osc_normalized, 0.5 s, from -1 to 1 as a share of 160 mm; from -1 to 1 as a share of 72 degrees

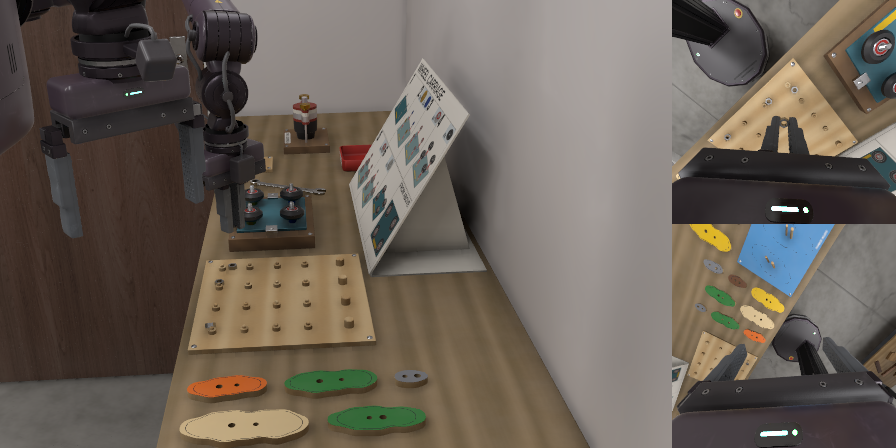R 373 -262 312, 0 0 -100, -74 -68 0, 110. L 369 197 98, 0 0 -100, 65 76 0, 12. Base. Camera 589 -914 571, -5 92 -39, 100 4 -2

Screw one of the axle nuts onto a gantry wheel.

[-0.001, 0.008, 0.002, 0.000, 0.000, 0.000, -1.00, -0.004, 0.758, -0.006, -0.002, 0.001, 0.083, 0.86, 0.000, 0.000, 0.000]
